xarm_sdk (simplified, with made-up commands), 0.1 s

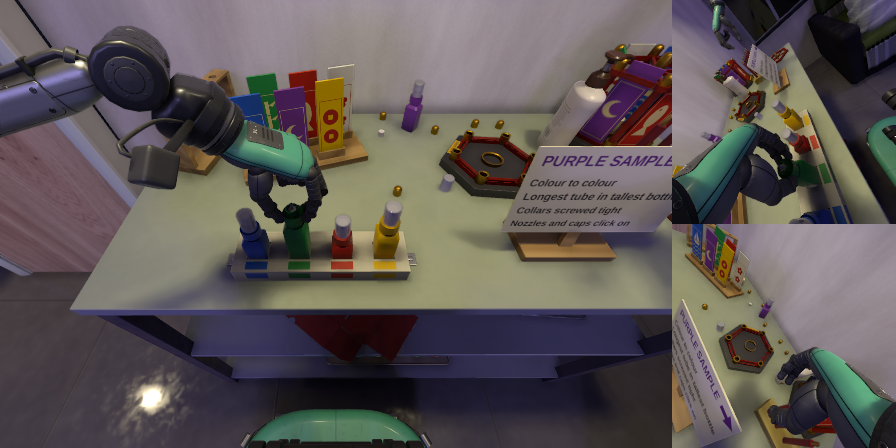R 539 -526 1049, -1 0 -100, 87 49 0, 38, tips 15 20 124, 23 73 125, 6 73 125, -10 40 66, -21 39 60. L 418 61 930, 1 0 -100, -22 98 0, 21, tips 17 -28 124, 23 -64 126, 5 -64 125, -10 -40 61, -21 -40 55. Base. Head 0 40. Camera 169 0 1222, 62 0 -79, 0 -100 0
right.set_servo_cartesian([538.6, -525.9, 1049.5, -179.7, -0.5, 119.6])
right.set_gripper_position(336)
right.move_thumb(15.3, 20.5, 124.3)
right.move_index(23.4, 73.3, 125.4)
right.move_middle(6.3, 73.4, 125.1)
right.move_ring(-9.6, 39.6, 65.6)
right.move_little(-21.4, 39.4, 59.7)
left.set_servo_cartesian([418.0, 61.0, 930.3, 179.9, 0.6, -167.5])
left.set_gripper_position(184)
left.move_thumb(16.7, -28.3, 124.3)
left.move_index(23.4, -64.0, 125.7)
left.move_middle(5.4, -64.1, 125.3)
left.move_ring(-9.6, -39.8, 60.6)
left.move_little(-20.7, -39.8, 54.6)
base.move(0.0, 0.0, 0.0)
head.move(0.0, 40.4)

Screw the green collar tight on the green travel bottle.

right.set_servo_cartesian([538.8, -526.0, 1049.4, -179.7, -0.5, 119.6])
right.set_gripper_position(339)
right.move_thumb(15.3, 20.1, 123.9)
right.move_index(23.5, 73.6, 125.1)
right.move_middle(6.1, 73.0, 125.0)
right.move_ring(-9.7, 39.5, 65.7)
right.move_little(-21.1, 39.5, 59.0)
left.set_servo_cartesian([418.1, 61.9, 929.9, 179.9, 0.1, -193.5])
left.set_gripper_position(53)
left.move_thumb(17.3, -48.4, 117.8)
left.move_index(21.8, -53.0, 122.5)
left.move_middle(5.4, -54.8, 122.0)
left.move_ring(-9.6, -40.8, 57.6)
left.move_little(-20.7, -39.8, 52.6)
base.move(0.0, 0.2, 0.0)
